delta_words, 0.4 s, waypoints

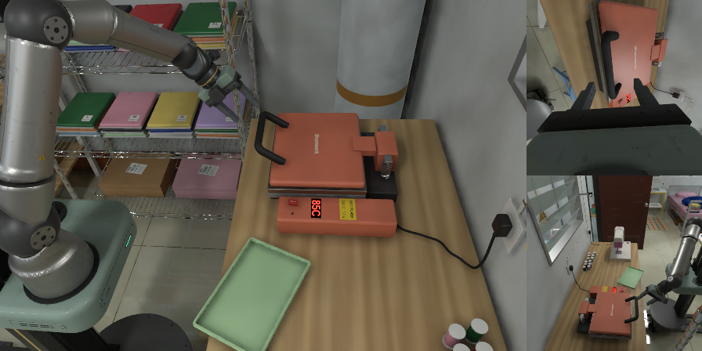R -96 646 895, 62 79 -6, 78 -62 -8, 70. Camera 1644, -5 71 70, 100 7 0

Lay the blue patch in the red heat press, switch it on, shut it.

R left 8 up 19 away 1 tipaway 0
